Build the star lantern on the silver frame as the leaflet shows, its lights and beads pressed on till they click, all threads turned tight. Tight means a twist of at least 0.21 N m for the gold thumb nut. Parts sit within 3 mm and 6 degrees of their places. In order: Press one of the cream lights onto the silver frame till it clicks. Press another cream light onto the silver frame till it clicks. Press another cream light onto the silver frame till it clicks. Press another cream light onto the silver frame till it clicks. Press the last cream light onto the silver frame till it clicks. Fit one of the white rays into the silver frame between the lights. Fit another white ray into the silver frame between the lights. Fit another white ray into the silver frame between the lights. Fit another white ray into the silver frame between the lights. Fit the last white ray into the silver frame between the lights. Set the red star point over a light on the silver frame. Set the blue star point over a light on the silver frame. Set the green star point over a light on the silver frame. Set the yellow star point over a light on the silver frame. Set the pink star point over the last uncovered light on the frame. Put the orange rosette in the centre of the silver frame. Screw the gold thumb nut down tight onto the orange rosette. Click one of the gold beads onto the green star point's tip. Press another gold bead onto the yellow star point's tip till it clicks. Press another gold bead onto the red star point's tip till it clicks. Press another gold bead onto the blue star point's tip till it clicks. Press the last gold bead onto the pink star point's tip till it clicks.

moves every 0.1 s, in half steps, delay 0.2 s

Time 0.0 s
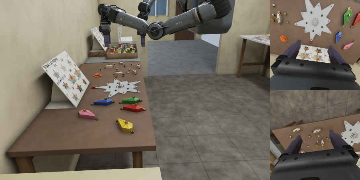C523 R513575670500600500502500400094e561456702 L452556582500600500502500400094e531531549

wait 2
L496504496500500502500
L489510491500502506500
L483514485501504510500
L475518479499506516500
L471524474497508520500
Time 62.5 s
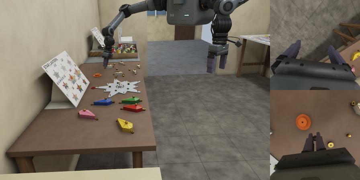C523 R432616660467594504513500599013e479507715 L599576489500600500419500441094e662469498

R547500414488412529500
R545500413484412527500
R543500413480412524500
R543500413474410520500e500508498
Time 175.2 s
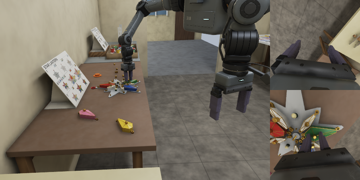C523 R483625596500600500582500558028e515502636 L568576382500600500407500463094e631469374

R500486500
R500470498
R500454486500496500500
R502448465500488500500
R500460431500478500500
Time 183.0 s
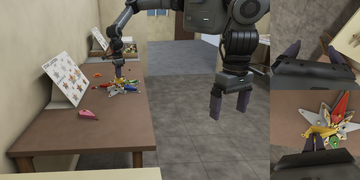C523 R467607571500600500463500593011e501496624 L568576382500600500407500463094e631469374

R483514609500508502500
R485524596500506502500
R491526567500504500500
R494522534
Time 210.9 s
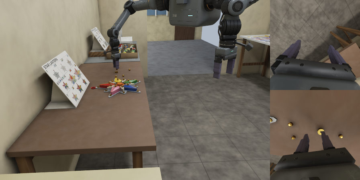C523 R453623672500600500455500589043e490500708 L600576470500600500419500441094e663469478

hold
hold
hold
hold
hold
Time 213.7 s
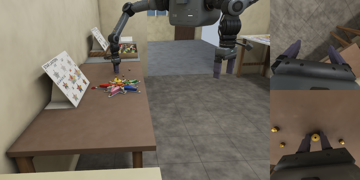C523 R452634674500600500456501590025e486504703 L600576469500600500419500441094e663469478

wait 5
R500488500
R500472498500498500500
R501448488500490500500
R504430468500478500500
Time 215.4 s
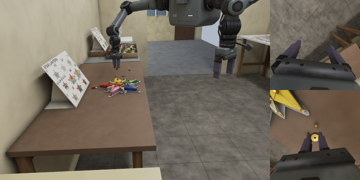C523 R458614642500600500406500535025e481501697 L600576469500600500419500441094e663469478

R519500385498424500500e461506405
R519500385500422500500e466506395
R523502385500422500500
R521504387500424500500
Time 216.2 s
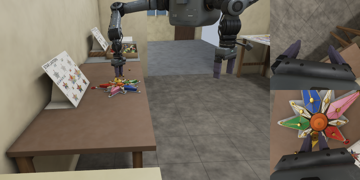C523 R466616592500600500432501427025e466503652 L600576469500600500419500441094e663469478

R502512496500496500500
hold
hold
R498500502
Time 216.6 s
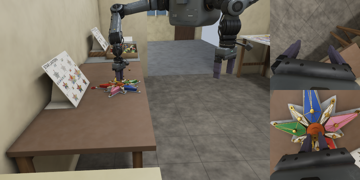C523 R468621585500600500444500417025e467506644 L600576470500600500419500441094e663469478

hold
hold
hold
hold
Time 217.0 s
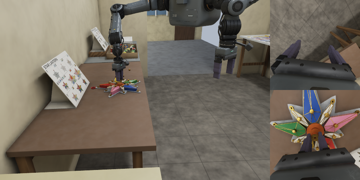C523 R467621586500600500444500417025e466506644 L600576469500600500419500441094e663469478

R498500500
R498506500
R498514500
R500516500
R500514502
R500510502
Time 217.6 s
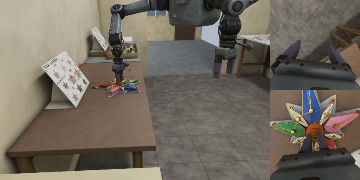C523 R467623585501600500444500417025e467508644 L600576469500600500419500441094e663469478

R500506500
R500504500
hold
hold
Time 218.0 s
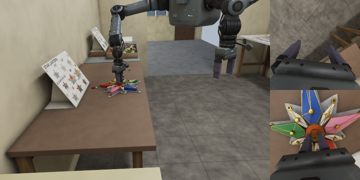C523 R467625586501600500444500417025e467508643 L600576470500600500419500441094e663469478

R500504500500526502500
R500504500500558500500
R500504500500582500500
R498504500500598500500
R498504500500606500500
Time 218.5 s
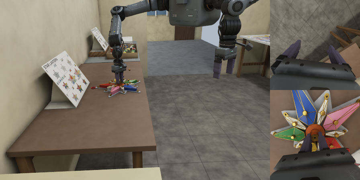C523 R467625586500600500417500444025e467511645 L600576470500600500419500441094e663469478

R500504500500608500500
R500504500500608500500
R500504500500608500500e505518508
R500504500500608500500
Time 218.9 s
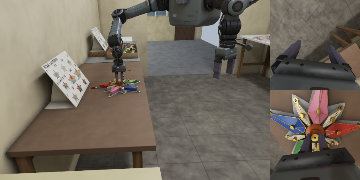C523 R467625586500600500401500512025e468515648 L600576470500600500419500441094e663469478

R500504500500608500500
R500504500500608500500
R500504500500608500500
R500504500500608500500
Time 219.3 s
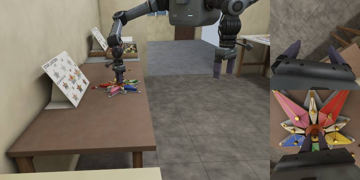C523 R467625586500600500450500587025e470521650 L600576470500600500419500441094e663469478

R500504500500608500500
R500504500500606500500
R500504500500608500500e508516505
R500504500500608500500
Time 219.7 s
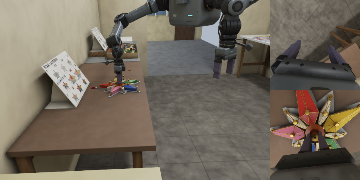C523 R467625586500600500519500598025e472525652 L600576470500600500419500441094e663469478

R500504500500608500500
R498504500500608500500
R498504500500608500500
R498504500500608500500
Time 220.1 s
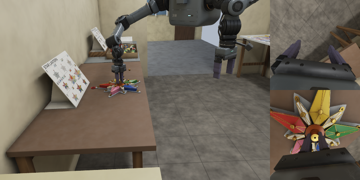C523 R467625586500600500585500553025e473528653 L600576470500600500419500441094e663469478

R498504500500608500500e506512502
R498504500498608500500e500500500
R498504500498608500500
R498504500500608500500e500500500
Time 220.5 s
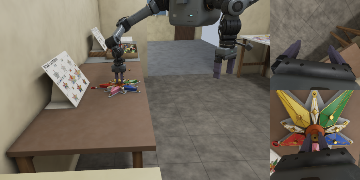C523 R467625586500600500597500474025e475532654 L600576470500600500419500441094e663469478

R498504500500604500500
R498504500500590500500e504506502
R498504500500570500512
R498504500500540500500
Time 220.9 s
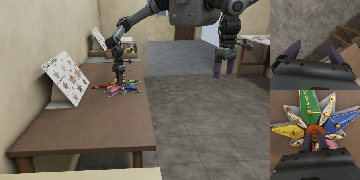C523 R467625586500600500543500410025e476533654 L600576469500600500419500441094e663469478

hold
hold
hold
hold
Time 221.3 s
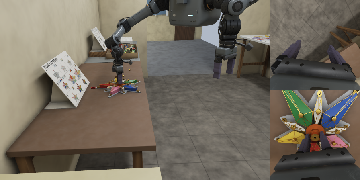C523 R467625586500600500527500404037e476533654 L600576469500600500419500441094e663469478

R500500500500496500500
R500500500500472500500
R500500500500444500500
R500500500500420500500
R500498500500402500500
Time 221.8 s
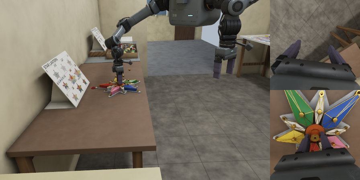C523 R467625586500600500536500407037e476533654 L600576469500600500419500441094e663469478

R500498500500394500500e488478497
R500500500500392500500
R500500500500392500500
R500500500500392500500
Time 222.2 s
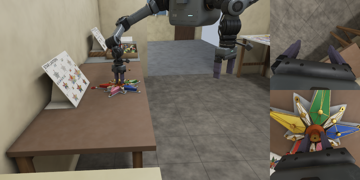C523 R467625586500600500593500462037e474529653 L600576469500600500419500441094e663469478

R500498500500392500500e490478495
R500500500500392500500
R498500500500392500500
R500500500500392500500
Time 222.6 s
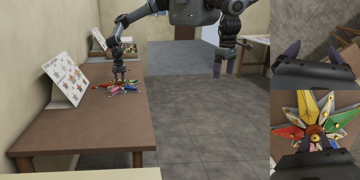C523 R467625586500600500594500534037e472526652 L600576469500600500419500441094e663469478

R500498500500394500500e491474491
R500498500500394500500
R500500498500392500500
R502500498500392500500
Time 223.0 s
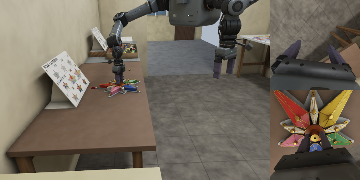C523 R467625586500600500539500592037e470521650 L600576470500600500419500441094e663469478

R500500500500392500500
R498498500498392500500e493476491
R500498500500392500500
R500500500500394500500
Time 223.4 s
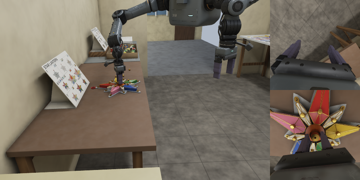C523 R467625586500600500458500591037e469517648 L600576469500600500419500441094e663469478

R500500500500394500500e495476486
R500500502500392500500
R500500500500392500500
R502500500500394500500
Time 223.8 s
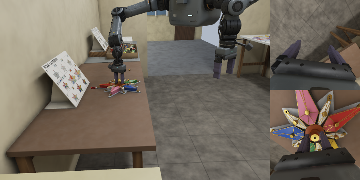C523 R467625586500600500402500520037e467510644 L600576470500600500419500441094e663469478

R500498500500392500500e497484488
R500498500500396500500
R500500500500412500500
R500500500500432500463
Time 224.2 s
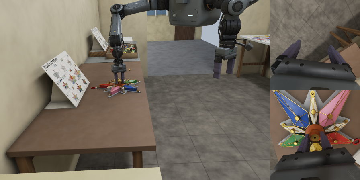C523 R467625586500600500414500449037e467507642 L600576469500600500419500441094e663469478

R500500500500462500500
R500500500500488500500
hold
hold
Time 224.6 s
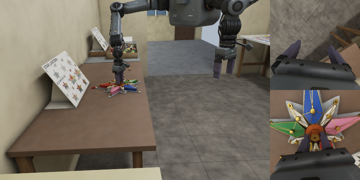C523 R467625586500600500451500413037e466504639 L600576469500600500419500441094e663469478

hold
hold
hold
R500502500500528500500
R500502500500558500500
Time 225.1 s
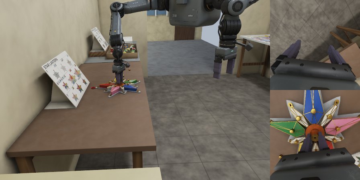C523 R467625586500600500451500413025e466504639 L600576470500600500419500441094e663469478

R500502500500582500500
R500502500500598500500
R500504500500606500500
R500504500500608500500
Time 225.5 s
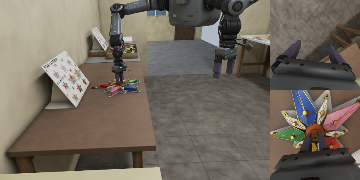C523 R467625586500600500416500446025e467508643 L600576470500600500419500441094e663469478

R500504500500608500500
R500504500500608500500
R500504500500606500500
R500504500498608500500
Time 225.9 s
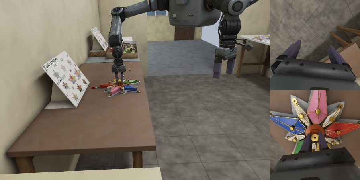C523 R467625586500600500401500515025e468512646 L600576469500600500419500441094e663469478

R500504500498608500500e505518510
R500504500500608500500
R500504500500608500500
R500504500500606500500
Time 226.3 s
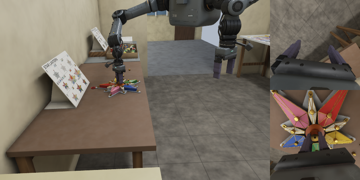C523 R467625586500600500453500588025e469518649 L600576470500600500419500441094e663469478

R498504500500606500500
R498504500500608500500
R498504500500608500500
R498504500498608500500e508516507
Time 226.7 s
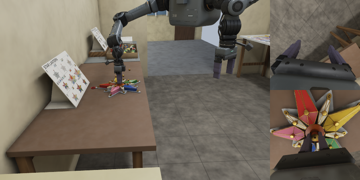C523 R467625586500600500522500597025e471522651 L600576470500600500419500441094e663469478

R498504500498608500500
R498504500500608500500
R498504500500608500500
R498504500500608500500
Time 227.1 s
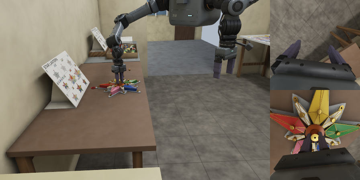C523 R467625586500600500591500541025e473527653 L600576469500600500419500441094e663469478

R498504500500608500500
R498504500500608500500
R498504500500608500500e506510502
R498504500500604500500e498496502
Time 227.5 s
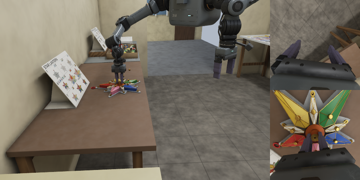C523 R467625586500600500592500460025e475532654 L600576470500600500419500441094e663469478

R498504500500588500500
R498504500500568500512
R498504500500540500500
hold
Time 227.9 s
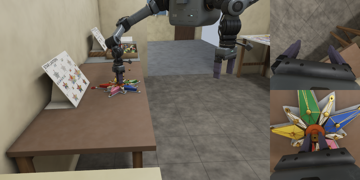C523 R467625586500600500543500410025e476533654 L600576470500600500419500441094e663469478

hold
R502500500500496500500
R502500500500472500500
R500500500500444500500
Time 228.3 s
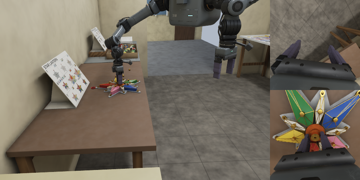C523 R467626586500600500533500406037e476533654 L600576469500600500419500441094e663469478

R498498498498418500500e490482497
R500498500500400500500
R500500500500394500500
R502500500500394500500
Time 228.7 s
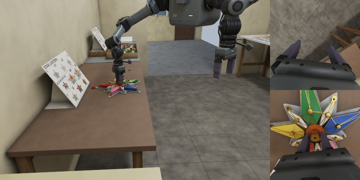C523 R467625586500600500574500433037e474530653 L600576469500600500419500441094e663469478

R500498500500392500500e488476495
R498500500500392500500
R498500500500392500500
R502500500500392500500
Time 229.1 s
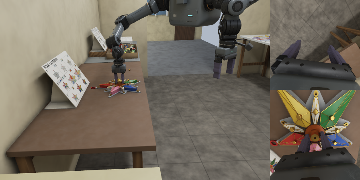C523 R467625586500600500600500509037e472526652 L600576470500600500419500441094e663469478

R500498500500392500500
R500498500500392500500e491474491
R500500500500392500500
R500500500500394500500
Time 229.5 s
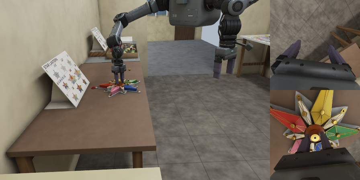C523 R467625586500600500568500573037e471523651 L600576470500600500419500441094e663469478

R500500500500394500500
R500500500500392500500
R500500498498392500500e493474489
R500498500498392500500
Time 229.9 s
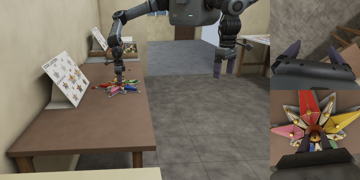C523 R467625586500600500482500598037e469517648 L600576469500600500419500441094e663469478

R500498500500394500500
R502500500500394500500
R500500500500392500500
R500500500500392500500e495472482
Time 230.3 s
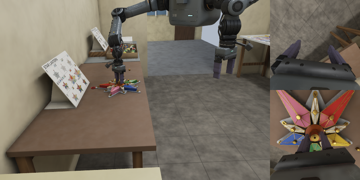C523 R467625586500600500421500561037e468513646 L600576470500600500419500441094e663469478

R500500500500392500500
R500498500500392500500e497482486
R500498500500392500500e498490494
R500500500500396500500
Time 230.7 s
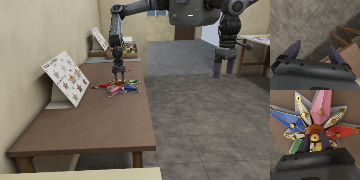C523 R467625586500600500402500482037e467507642 L600576469500600500419500441094e663469478

R500500500500412500500
R500500500500432500463
R500500500500462500500
R500500502500488500500
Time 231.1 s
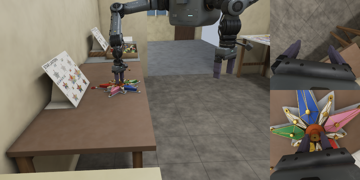C523 R467625586500600500447500415037e467503639 L600576469500600500419500441094e663469478

hold
hold
R500500500
hold
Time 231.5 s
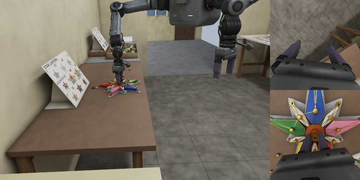C523 R467625586500600500456500410025e466503639 L600576469500600500419500441094e663469478

hold
R500502500500528500500
R500502500500558500500
R500504500500582500500
R500504500500600500500
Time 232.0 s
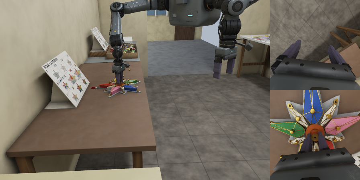C523 R467625586500600500443500418025e466504639 L600576470500600500419500441094e663469478

R500504500500608500500
R500504500500610500500
R500504500500608500500
R500504500500608500500e505522512
